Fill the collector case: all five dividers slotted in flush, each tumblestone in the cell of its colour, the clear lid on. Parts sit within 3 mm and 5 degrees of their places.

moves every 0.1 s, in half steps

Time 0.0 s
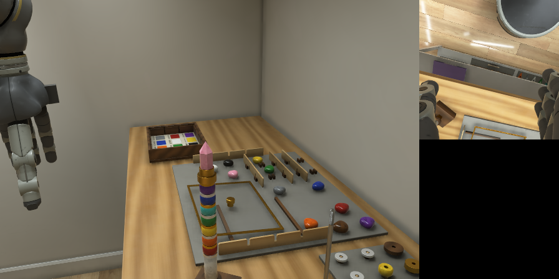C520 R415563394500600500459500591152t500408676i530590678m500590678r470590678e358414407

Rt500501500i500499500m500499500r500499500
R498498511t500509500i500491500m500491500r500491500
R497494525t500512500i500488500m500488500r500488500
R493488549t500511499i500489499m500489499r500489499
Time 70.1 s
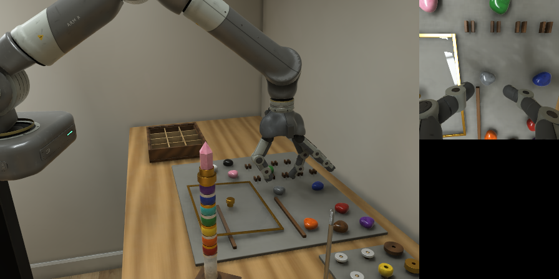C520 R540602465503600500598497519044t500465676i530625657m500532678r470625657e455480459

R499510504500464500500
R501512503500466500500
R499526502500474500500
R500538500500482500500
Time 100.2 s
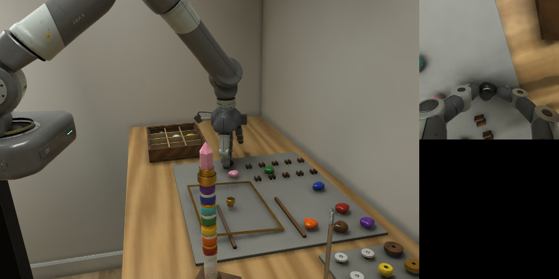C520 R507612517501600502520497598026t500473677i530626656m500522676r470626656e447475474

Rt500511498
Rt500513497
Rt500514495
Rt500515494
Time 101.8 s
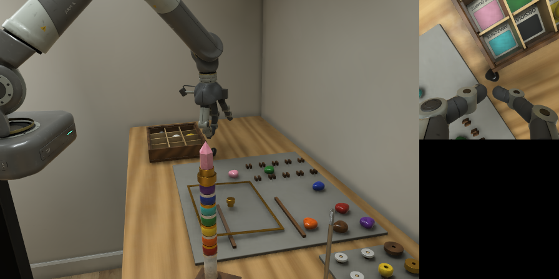C520 R492595539501600502538497593003t500487670i530626656m500513672r470626655e435465482

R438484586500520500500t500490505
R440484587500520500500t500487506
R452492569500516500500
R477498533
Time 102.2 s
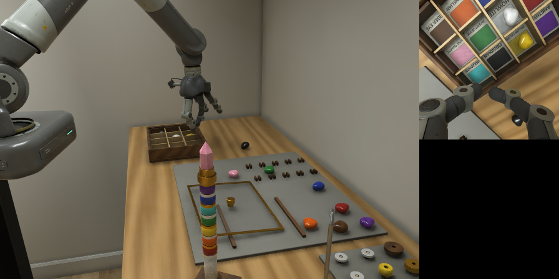C520 R480592555502600502550498587010t500477676i530626656m500509671r470626655e428465492

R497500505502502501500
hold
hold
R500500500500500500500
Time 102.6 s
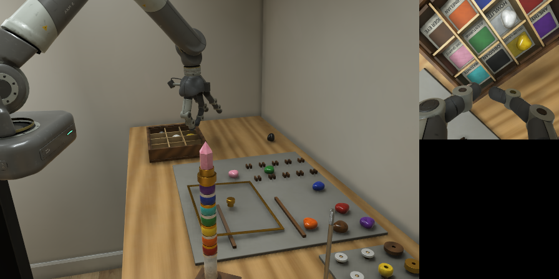C520 R480592555501600502550497586011t500475676i530626656m500509671r470626655e428466492

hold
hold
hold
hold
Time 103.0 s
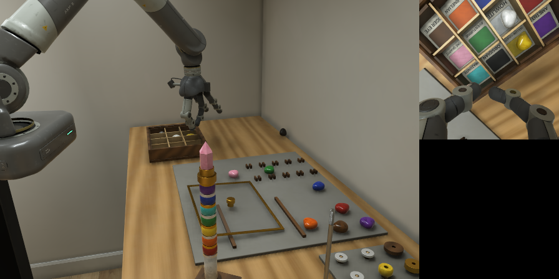C520 R480592555501600502550497586011t500475676i530626656m500509671r470626655e428466492

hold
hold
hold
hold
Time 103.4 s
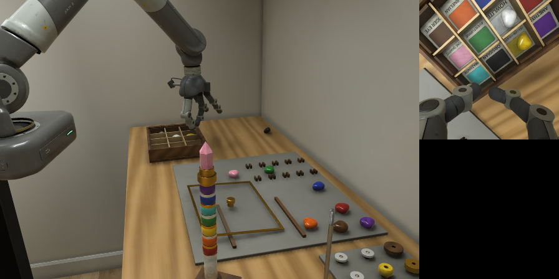C520 R480592555501600502550497586011t500475676i530626656m500509671r470626655e428466492

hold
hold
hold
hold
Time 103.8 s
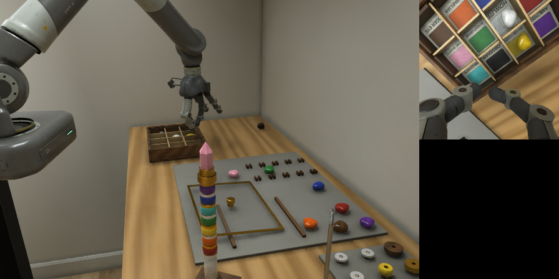C520 R480592555501600502550497586011t500475676i530626656m500509671r470626655e428466492

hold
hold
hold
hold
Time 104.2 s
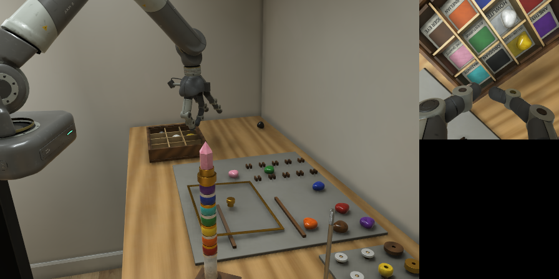C520 R480592555501600502550497586011t500475676i530626656m500509671r470626655e428466492

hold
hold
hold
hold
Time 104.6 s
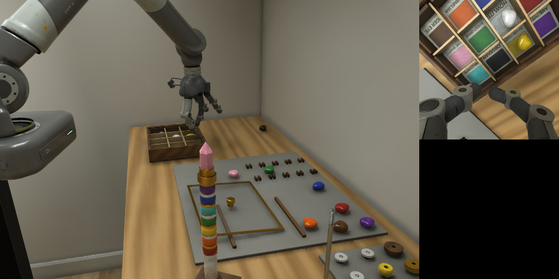C520 R480592555501600502550497586011t500475676i530626656m500509671r470626655e428466492

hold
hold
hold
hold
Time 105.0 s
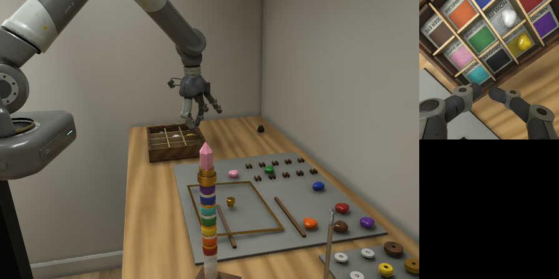C520 R480592555501600502550497586011t500475676i530626656m500509671r470626655e428466492

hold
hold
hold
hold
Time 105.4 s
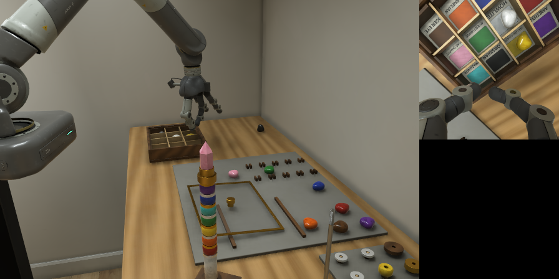C520 R480592555501600502550497586011t500475676i530626656m500509671r470626655e428466492

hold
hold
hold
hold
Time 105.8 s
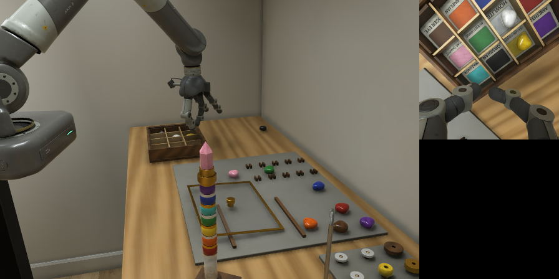C520 R480592555501600502550497586011t500475676i530626656m500509671r470626655e428466492

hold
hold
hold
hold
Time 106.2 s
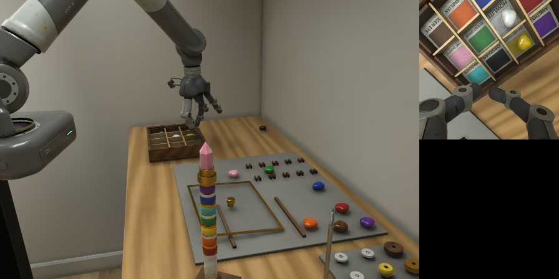C520 R480592555501600502550497586011t500475676i530626656m500509671r470626655e428466492

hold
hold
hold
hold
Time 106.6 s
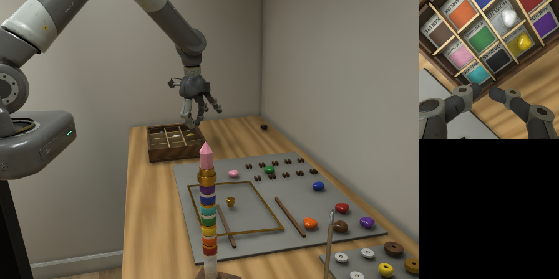C520 R480592555501600502550497586011t500475676i530626656m500509671r470626655e428466492

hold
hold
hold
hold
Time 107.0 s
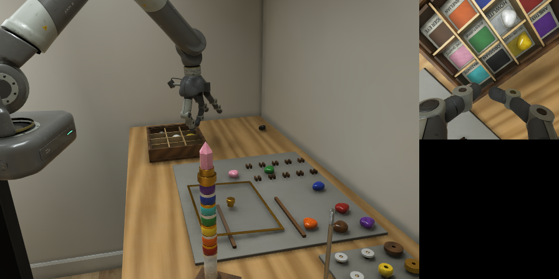C520 R480592555501600502550497586011t500475676i530626656m500509671r470626655e428466492

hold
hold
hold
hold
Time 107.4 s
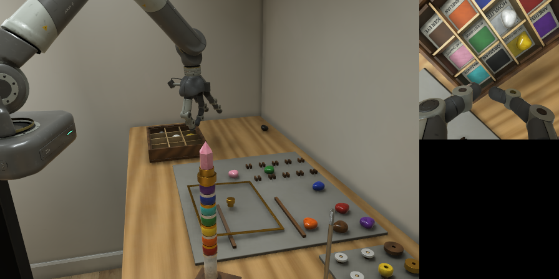C520 R480592555501600502550497586011t500475676i530626656m500509671r470626655e428466492

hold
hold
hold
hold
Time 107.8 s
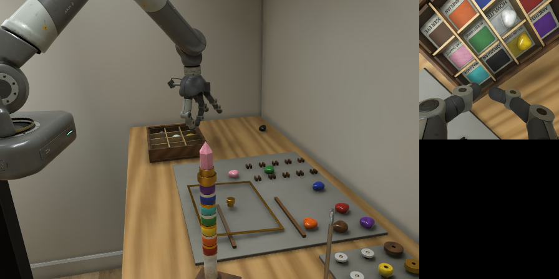C520 R480592555501600502550497586011t500475676i530626656m500509671r470626655e428466492

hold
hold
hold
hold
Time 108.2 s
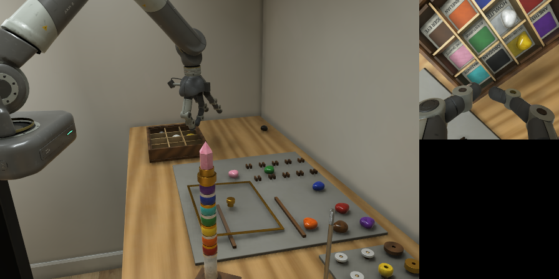C520 R480592555501600502550497586011t500475676i530626656m500509671r470626655e428466492

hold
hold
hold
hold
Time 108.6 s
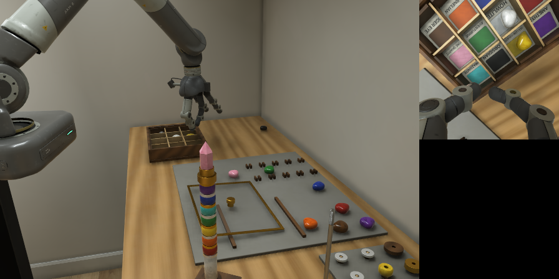C520 R480592555501600502550497586011t500475676i530626656m500509671r470626655e428466492

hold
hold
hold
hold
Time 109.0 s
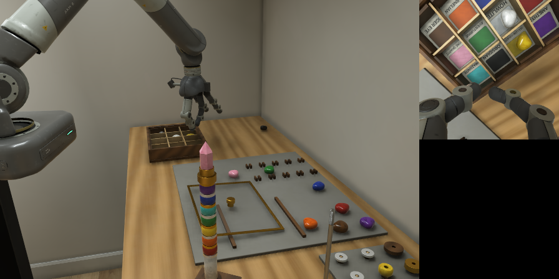C520 R480592555501600502550497586011t500475676i530626656m500509671r470626655e428466492

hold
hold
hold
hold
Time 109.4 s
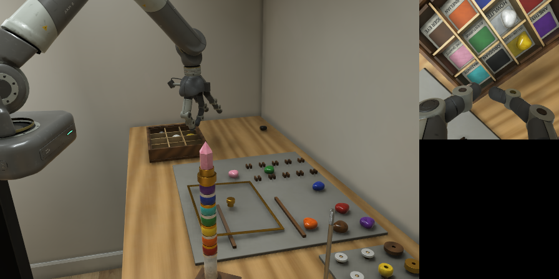C520 R480592555501600502550497586011t500475676i530626656m500509671r470626655e428466492

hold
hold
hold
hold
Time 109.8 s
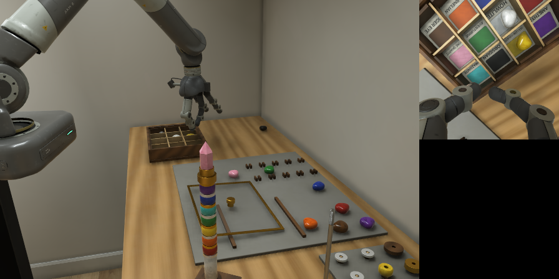C520 R480592555501600502550497586011t500475676i530626656m500509671r470626655e428466492

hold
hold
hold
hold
